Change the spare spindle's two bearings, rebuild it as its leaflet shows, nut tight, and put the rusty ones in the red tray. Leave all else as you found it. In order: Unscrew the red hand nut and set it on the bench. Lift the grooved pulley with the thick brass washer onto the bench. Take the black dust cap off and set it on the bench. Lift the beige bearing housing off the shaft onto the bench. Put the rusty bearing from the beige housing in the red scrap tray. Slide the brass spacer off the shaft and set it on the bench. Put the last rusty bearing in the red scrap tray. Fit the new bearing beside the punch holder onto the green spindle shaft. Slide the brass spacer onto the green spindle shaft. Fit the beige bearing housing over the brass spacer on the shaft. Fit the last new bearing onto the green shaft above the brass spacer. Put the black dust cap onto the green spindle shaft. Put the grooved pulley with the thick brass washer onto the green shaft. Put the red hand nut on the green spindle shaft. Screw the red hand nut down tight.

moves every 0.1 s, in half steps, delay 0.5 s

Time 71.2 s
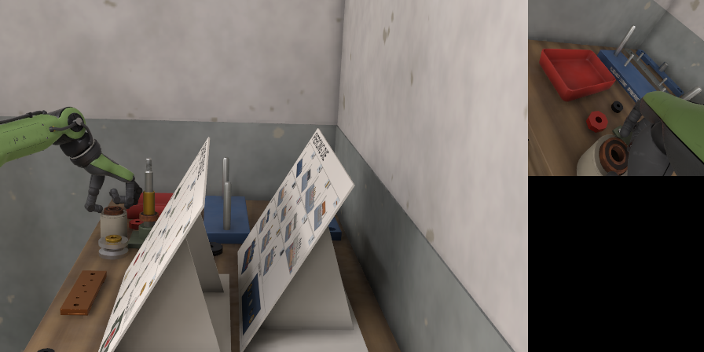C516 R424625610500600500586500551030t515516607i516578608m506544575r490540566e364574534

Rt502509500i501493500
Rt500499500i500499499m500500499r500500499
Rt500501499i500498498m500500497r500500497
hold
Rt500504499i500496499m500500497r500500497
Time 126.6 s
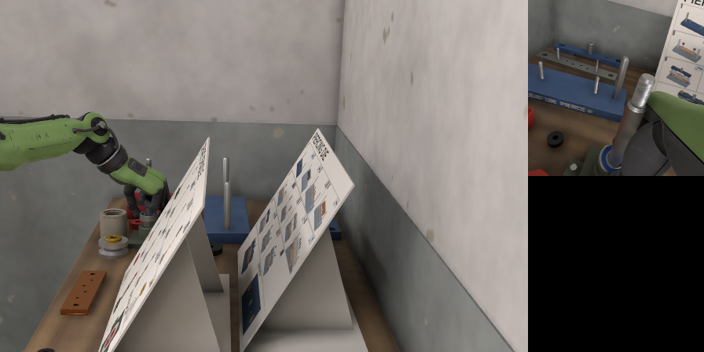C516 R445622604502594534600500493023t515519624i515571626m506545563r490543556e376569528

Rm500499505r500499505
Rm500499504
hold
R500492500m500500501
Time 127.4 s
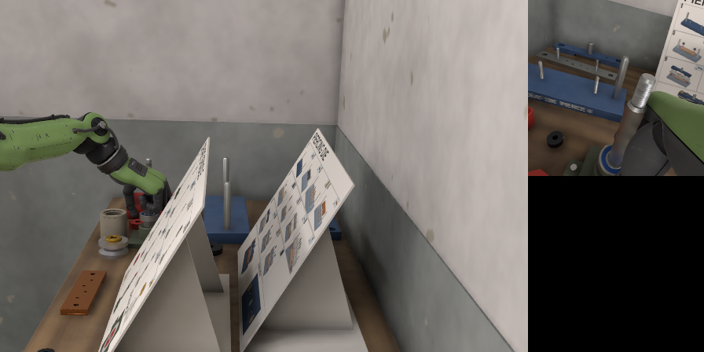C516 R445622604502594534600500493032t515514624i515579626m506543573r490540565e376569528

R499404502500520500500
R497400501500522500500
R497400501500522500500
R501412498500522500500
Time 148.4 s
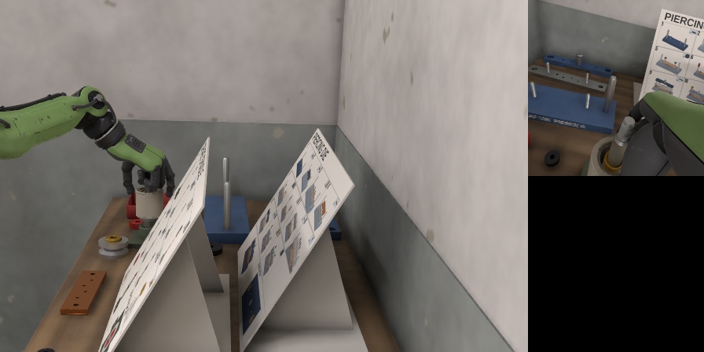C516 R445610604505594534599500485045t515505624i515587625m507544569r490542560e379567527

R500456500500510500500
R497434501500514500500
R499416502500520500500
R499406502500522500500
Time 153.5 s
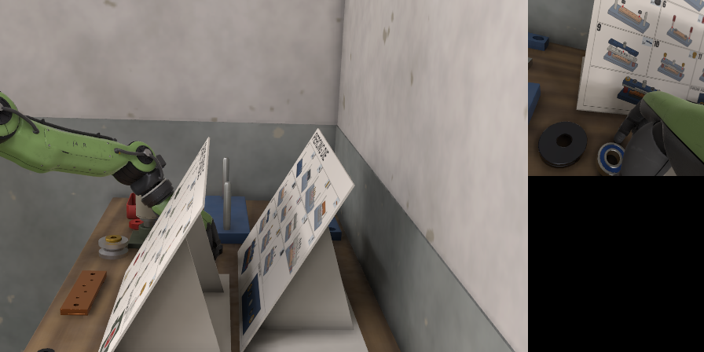C516 R472634577510597523592500461027t515517624i515575626m507543574r490540566e389563531

Rt501514497i502486496m500500497r500500497
Rt501516496i502484496m500500497r500500497
Rm500500497
R500496500m500500497r500500497
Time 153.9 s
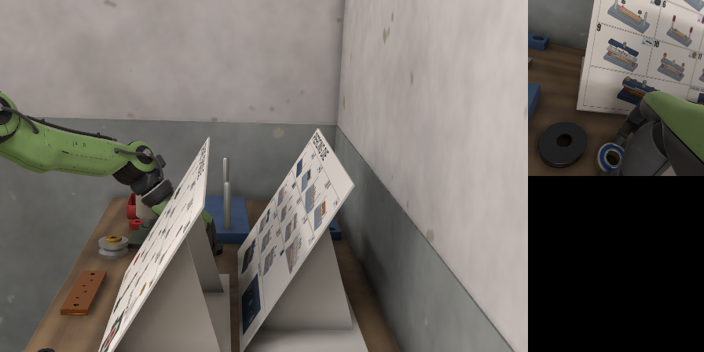C516 R472634577510597523592500461021t515521625i515571626m507544574r490540566e389563531

R499484502500506500500
R497466501500512500500t502515497m500500497r500501497
R493440506500518500500
R485420513500522500500m500500497r500501498
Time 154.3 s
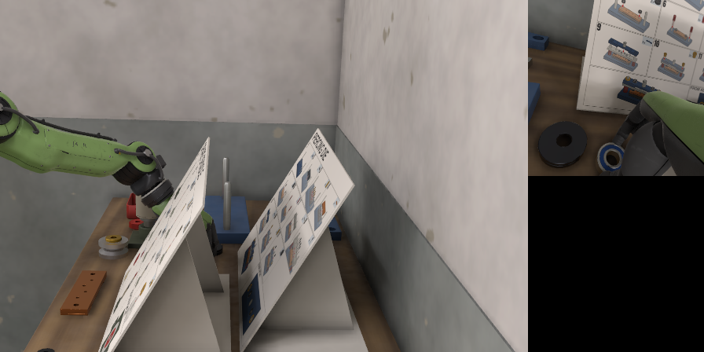C516 R472634577510597523592500461020t515521624i515570625m507544570r490540561e389563532

R472406527500522500500
R462400536499516502500m500501498r500501499
R454402545
R448406551500498500500
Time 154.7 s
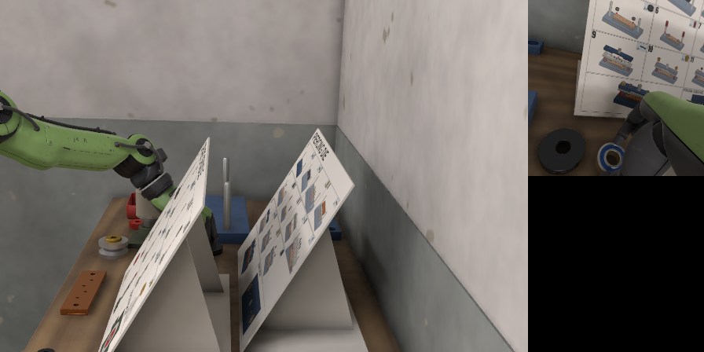C516 R472630577511597522590500456020t515521624i515570625m507544566r490541558e389563531

R445410554500492500500
R446410552499488502500
R449416550499486502500
R455424548500484500500
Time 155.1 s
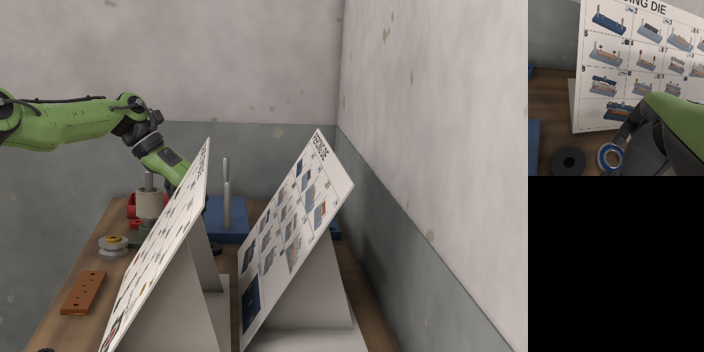C516 R466610582514597520583500445021t515521624i515570625m507544564r490542556e391561528

R459438543500482500500
R463454538499480502500
R468488532499478502500
R474520528500476500500
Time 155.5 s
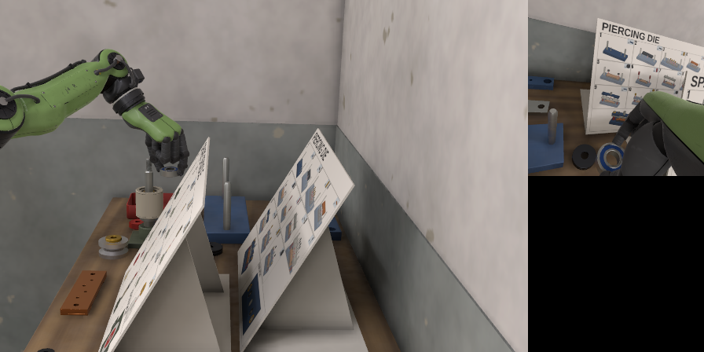C516 R455592592513597521586500450021t515521624i515570625m507545563r490543556e391561530

R484536517500480500500
R492534507500488500500
R497522503500494500500
R499508502
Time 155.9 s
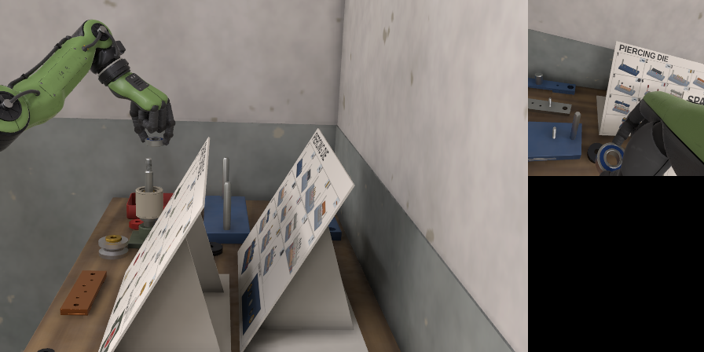C516 R447580600510597522592500461021t515521624i515570625m507545563r490543556e392562536

hold
hold
R500508500500498500500
R500518500500496500500
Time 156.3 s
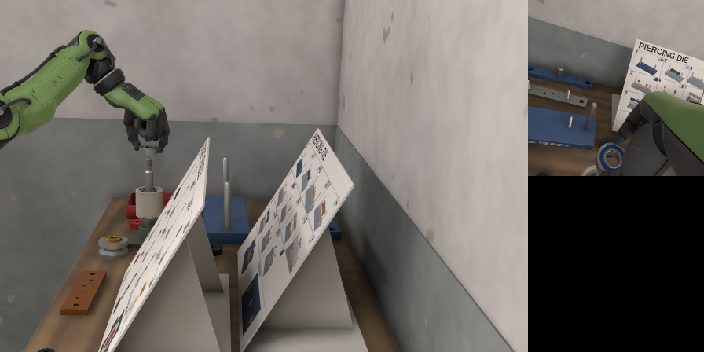C516 R444587603507597523596500472021t515521624i515570625m507545563r490543556e388565535

R500530500500494500500
R499536502502492501500
R500548500500490500500
R500556500500486500500
R500552500500488500500
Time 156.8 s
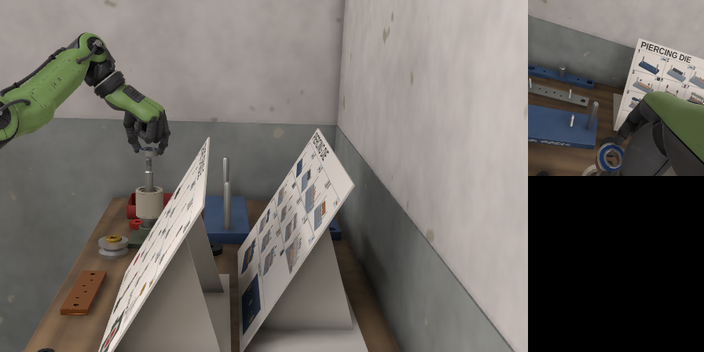C516 R444587603507597524596500474021t515521624i515570625m507545563r490543556e387565534

R500542500503490499500
R500532500501492498500
R500522500500494500500
R499512502
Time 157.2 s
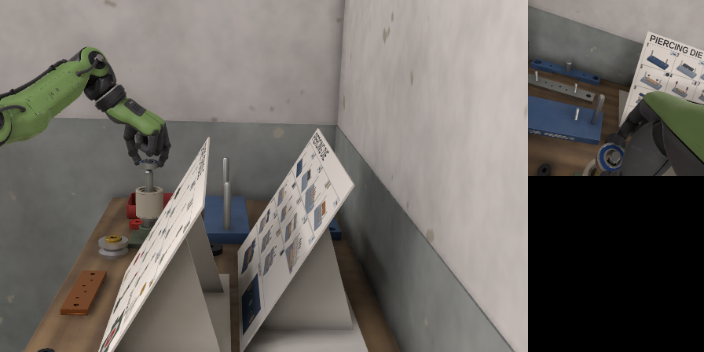C516 R445595604505597524598500479021t515521624i515570625m507545563r490543556e384566532

hold
hold
R500502500
Rt501512498i501489498
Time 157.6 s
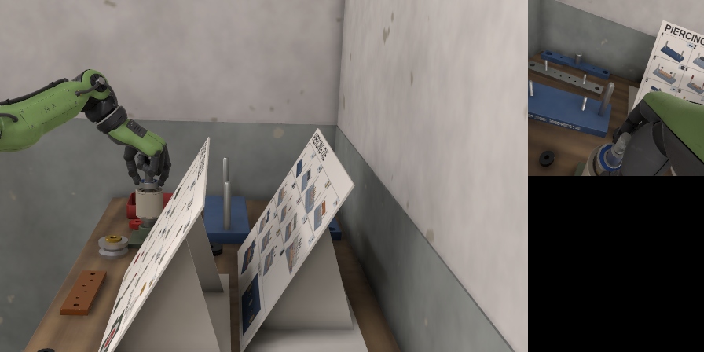C516 R445605603503597525599500487021t515521624i515570625m507545563r490543556e381567530

Rt500504499i500496499
Rt500499500i500501500
Rt500498500i500502500
Rt500497500i500503500
Rt500496500i500505500
Rt500489500i500515500m500499505r500499504
Rt500489500i500515500m500500506r500498506
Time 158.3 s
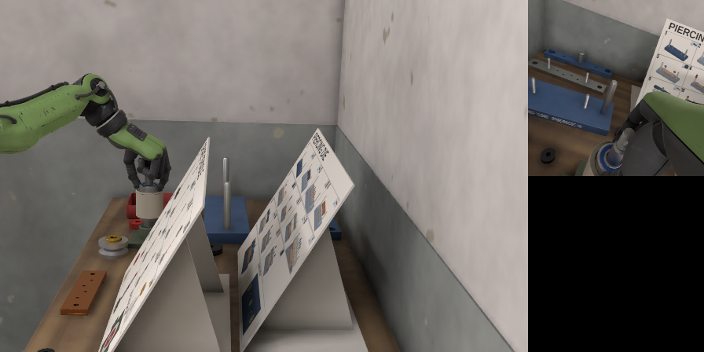C516 R444606604503597525599500488021t515521624i515570625m507545563r490543556e381567530

Ri500510500m500500506r500498506
Ri500503500m500500506r500499505
Rr500500504
hold
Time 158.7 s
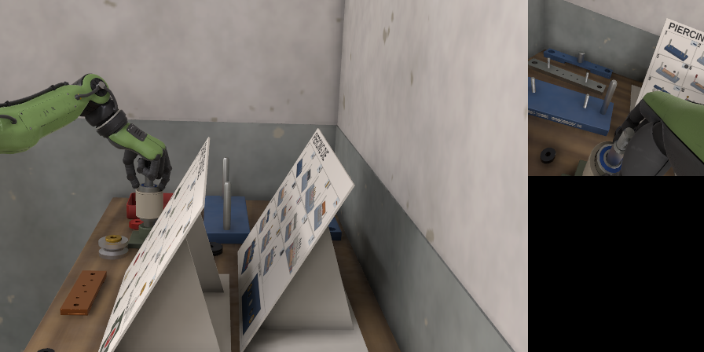C516 R444606603503597524599500488027t515517624i515573625m507545563r490543556e381567530

Rm499500501
hold
R500498500m500500501
R500486500500504500500
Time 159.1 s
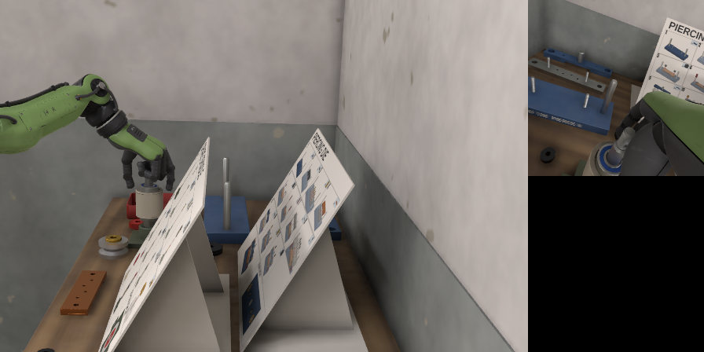C516 R444606603503597524599500488044t515507624i515588625m507544571r490540563e381568530

R500468500500508500500
R500444500500512500500
R497426501500516500500
R499422502500518500500
R503430499500518500500
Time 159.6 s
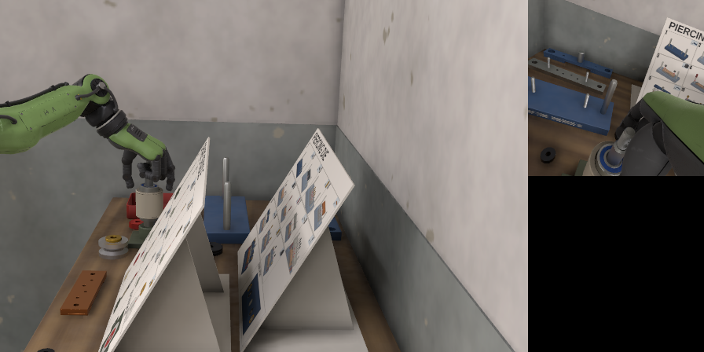C516 R444606603503597525599500488045t515506624i515588625m506544574r490540566e381568530

R516450494500518500500
R531470490503522499500
R552490482503526499500
R568502476505530498500
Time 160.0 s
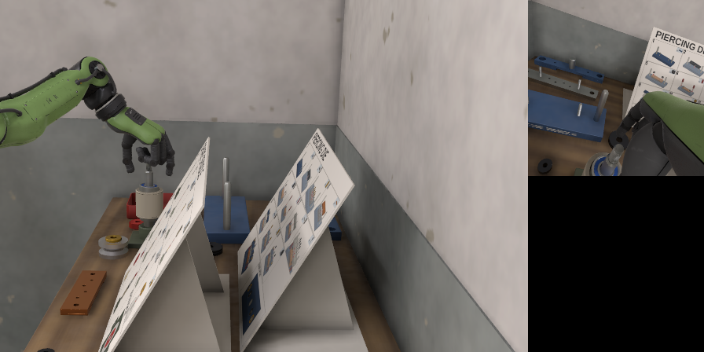C516 R444596603505597524598500480045t515506624i515588625m506544574r490540566e384566532

R581512471506532496500
R588520469507532494500
R586538469507524494500
R577560469506512496500
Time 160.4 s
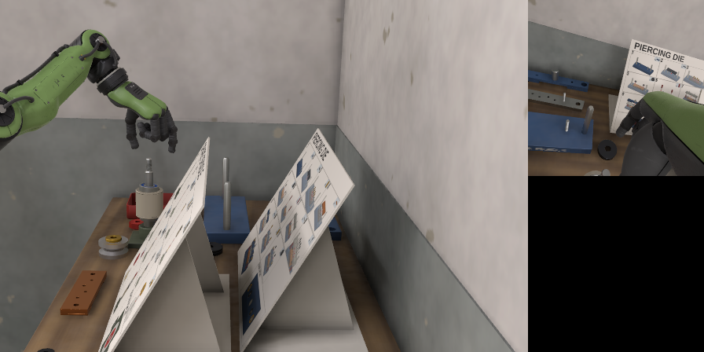C516 R447585602509597524594500466045t515506624i515588625m506544574r490540566e389564535

R557584475503498497500
R533598484503484497500
R513608491501474498500
R502608495501472498500
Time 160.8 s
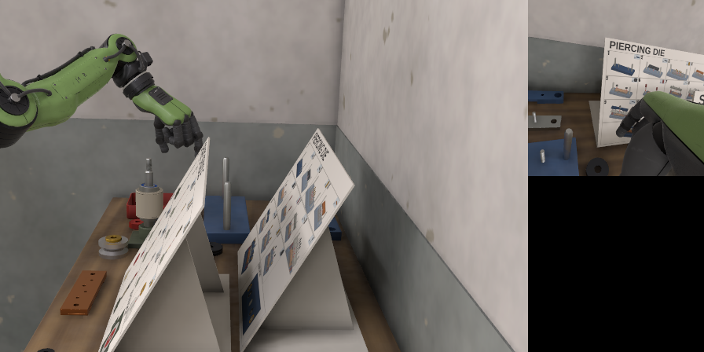C516 R463587597516595526584500446045t515506624i515588625m506544574r490540566e395560537

R499600497501474498500
R498588499501478498500
R500564500500482500500
R500542500500488500500
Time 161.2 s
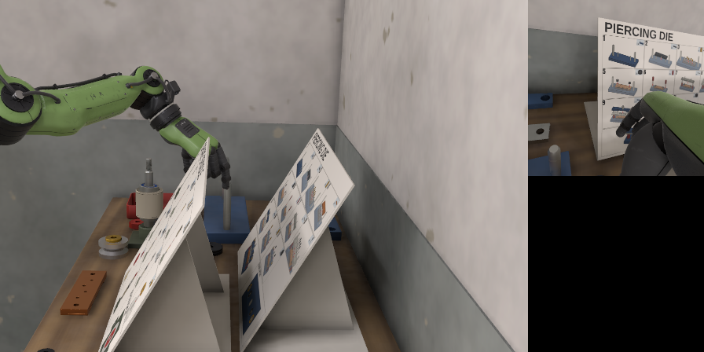C516 R476603593518594528584500446045t515506624i515588625m506544574r490540566e396560537

R498518499
hold
hold
R500500500500500500500
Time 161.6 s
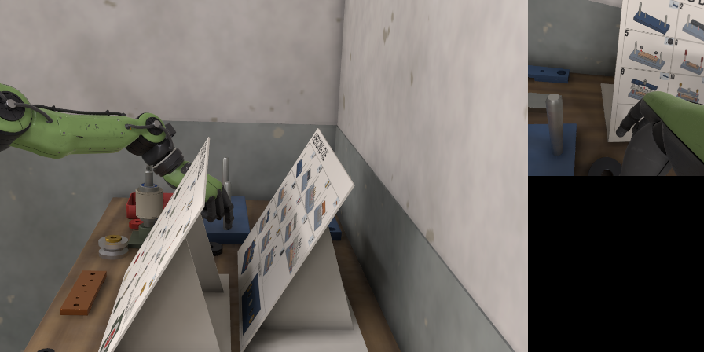C516 R476623592513594532592500461045t515506624i515588625m506544574r490540566e392563539

hold
R500502500
R501510498500498500500
R499522497500496500500
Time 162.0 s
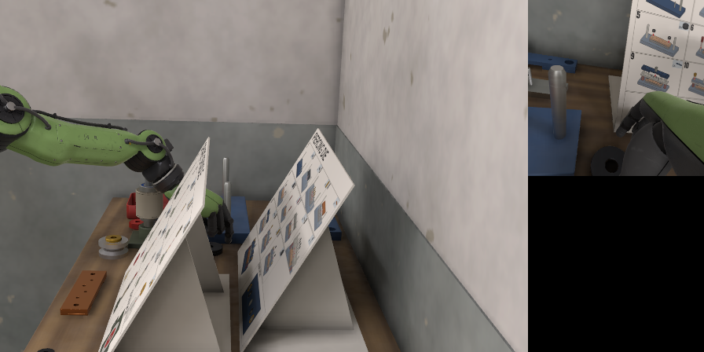C516 R476629592512594532594500466045t515506624i515588625m506544574r490540566e391563540

R501528498500494500500
R501526498
R500514500500498500500
hold
hold
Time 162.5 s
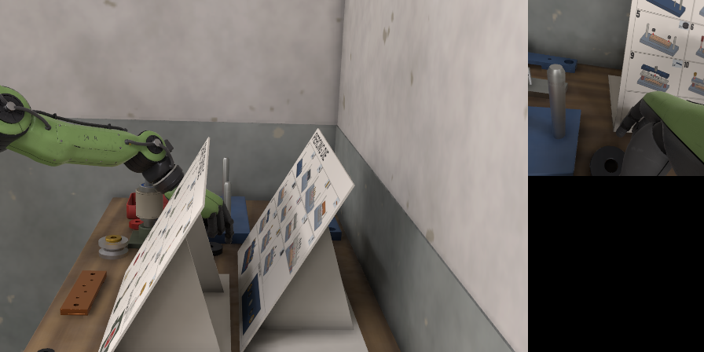C516 R476630592511594532594500466045t515506624i515588625m506544574r490540566e391563541

hold
Rt500504500i500496500
Rt500512500i500488500
Ri500488500
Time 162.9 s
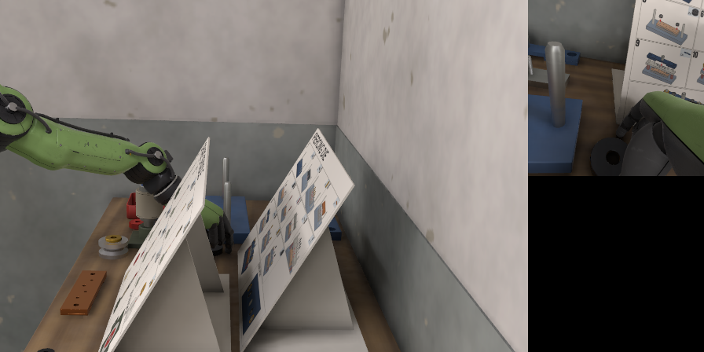C516 R476635592510594532595500469045t515506624i515588625m506544574r490540566e391564543

Rt500501500i500498500
Rt501503500i501496500m500500499
Rt501509499i501491499m500500497r500500497
R500500500t501513498i501486498
Rm500500497r500500497
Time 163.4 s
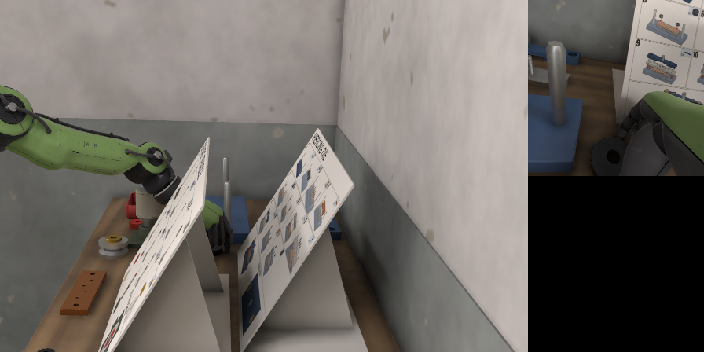C516 R476634592510594533595500469037t515511624i515582625m506544574r490540566e391564543

Rt500515498i501484498m500500497r500500497
Rm500500497
Rm500500497r500500497
Rt501516498i502485498m500500497
R500498500m500500497r500501497
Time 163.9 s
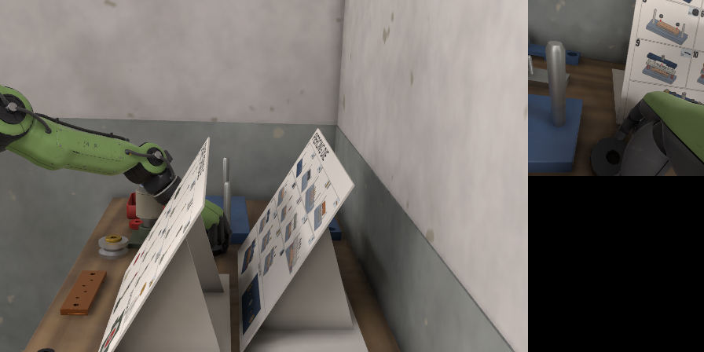C516 R476634592510594533595500469032t515514624i515578625m506544572r490541563e391564543

R500486500500502500500
R499468502500506500500m500500497r500501498
R497444501500512500500
R497424501500518500500m500501498r500501499
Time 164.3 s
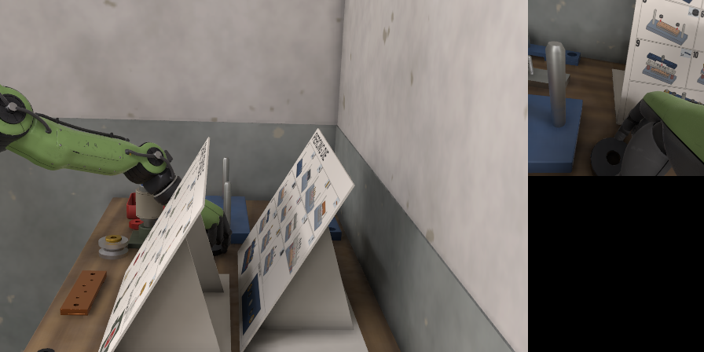C516 R476634592510594533595500469032t515514624i515578625m506544568r490541560e391564543

R497404501500522500500
R497394503500526500500
R490390507500526500500
R481392509500524500500
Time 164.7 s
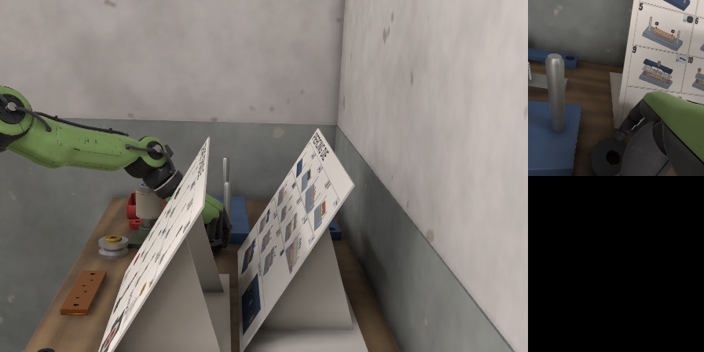C516 R476630592511594532594500466032t515514624i515578626m506544564r490542557e391564541

R460400515500516500500
R442412522
R423430529499494502500
R413446533499484502500
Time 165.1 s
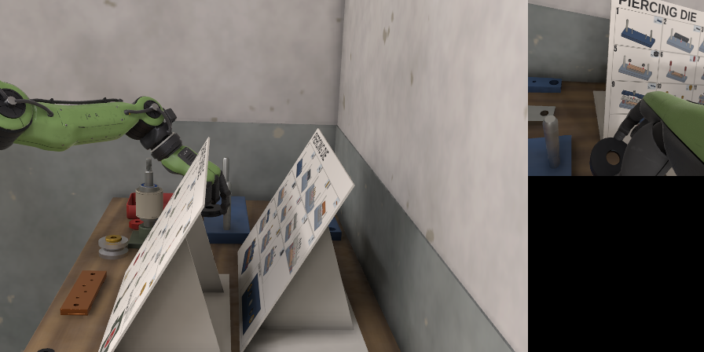C516 R476611592517594530587500452032t515514624i515578626m506545563r490543556e393561536

R411460532500478500500
R419470529500476500500
R433486527500474500500
R446504522499476502500
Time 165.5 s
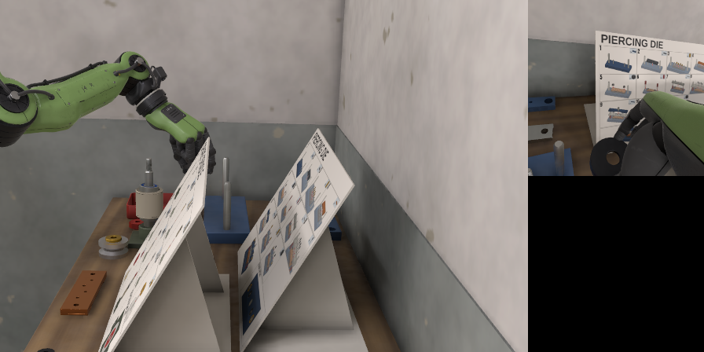C516 R467591595520594528583500444032t515514624i515578626m506545563r490543556e395559535

R467520516499482502500
R483524510502488501500
R494518504
R497508501500498500500
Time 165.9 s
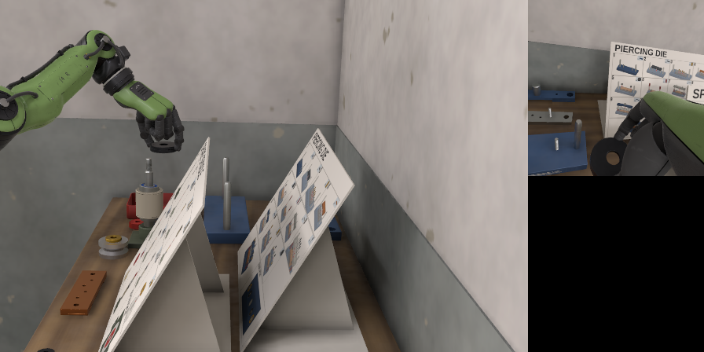C516 R450583601515594531590499457032t515514624i515578626m506545563r490543556e391562532

hold
hold
R501508503500498500500t502516498
R502516501500496500500
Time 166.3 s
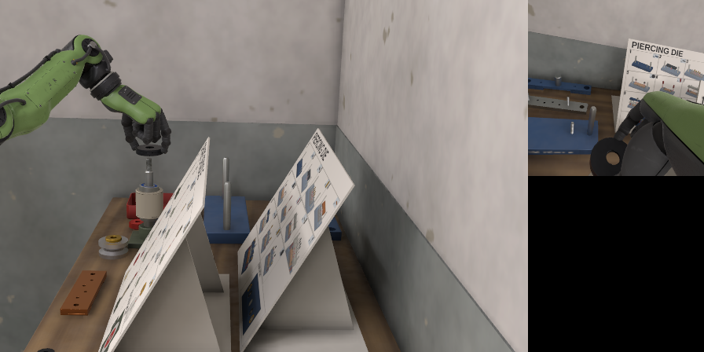C516 R444587603511594533595500468032t515514624i515578626m506545563r490543556e387564530

R500526500500494500500
R500534500500492500500
R500546500500490500500
R500554500500488500500
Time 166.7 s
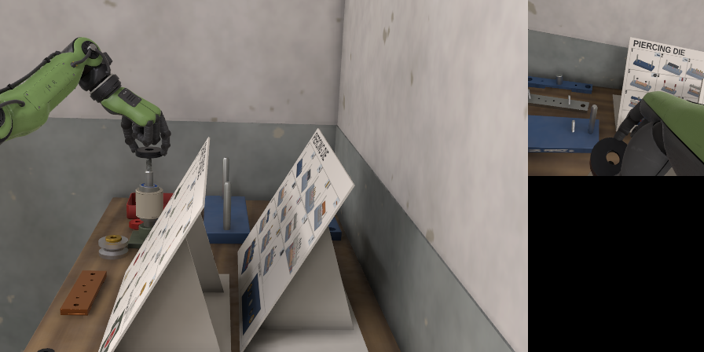C516 R444587603511594533595500468032t515514624i515578626m506545563r490543556e386564530

R500550500500488500500
R500542500500490500500
R501536498500492500500
R503532497
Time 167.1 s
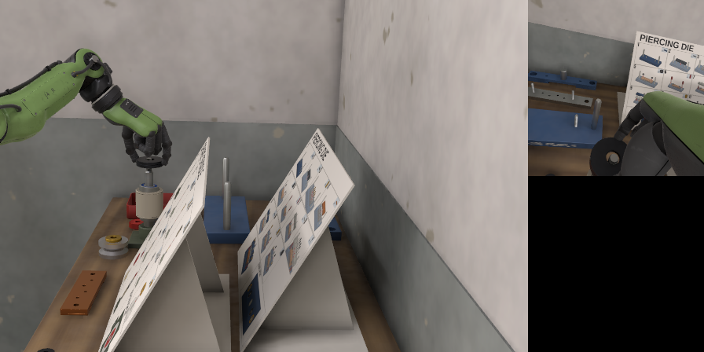C516 R445594603509594533596500473032t515514624i515578626m506545563r490543556e384565529

R503514499500498500500
R499504497
hold
hold
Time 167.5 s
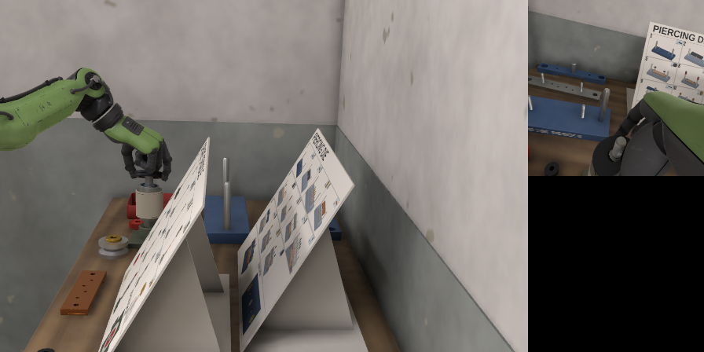C516 R444602604507594534598500480032t517514624i516578626m506545563r490543556e381566527

Rt498512499i500490499
Rt499504500i500497500
Rt500499500i500501500
Rt500498500i500502500
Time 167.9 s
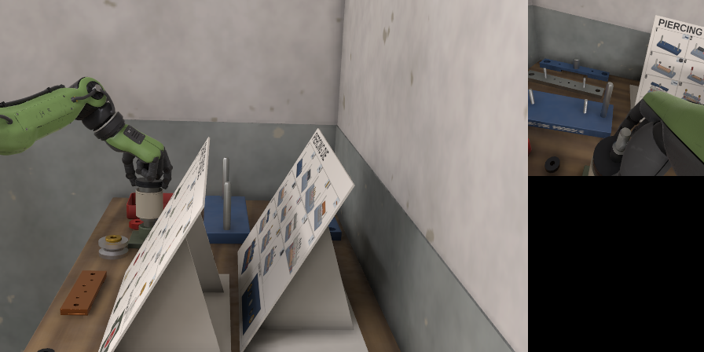C516 R445605604506594534598500482033t517513625i516577626m506545563r490543556e380567527

Rt500497500i500503500
Rt500497500i500504500
Rt499493500i500508500m500499505r500499504
Rt498496500m500499506r500499505
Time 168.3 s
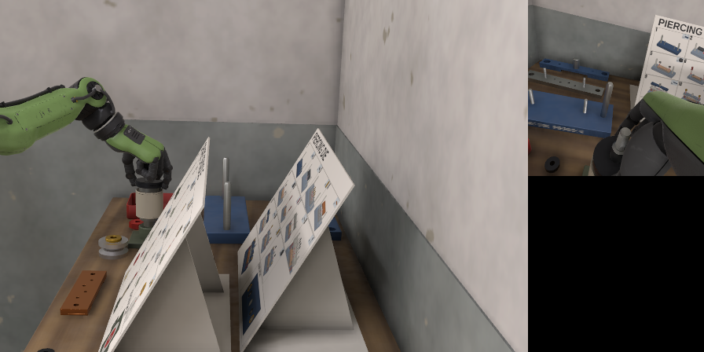C516 R445605604506594534598500482034t517512625i515578626m506545563r490543556e380567527

R500500500m500500506r500499505
Rm500500506r500499505
Rm500500505r500499505
hold
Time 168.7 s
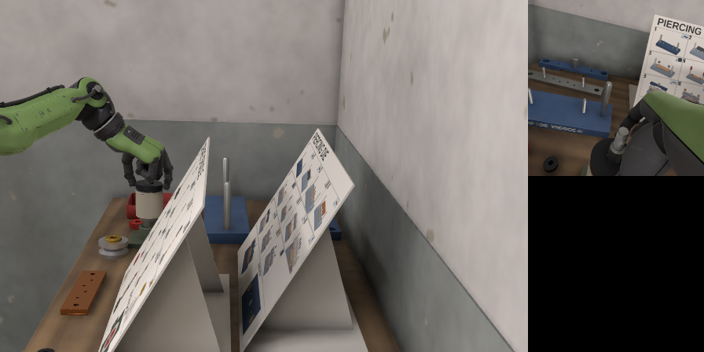C516 R445605603506594534598500482040t517509625i515582626m506545563r490543556e380567526

R500498500m500500502
R500486500500504500500
R500468500500508500500
R499446502500512500500
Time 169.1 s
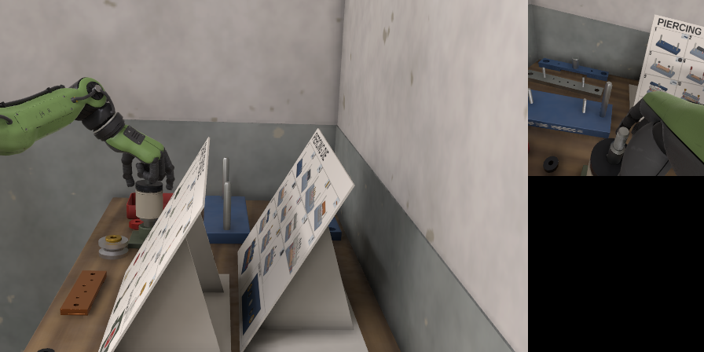C516 R445606603506594534598500482046t515505625i515588626m506544572r490541563e380567526

R497432501500516500500
R497430501500516500500
R498438499500514500500
R496458494497510501500
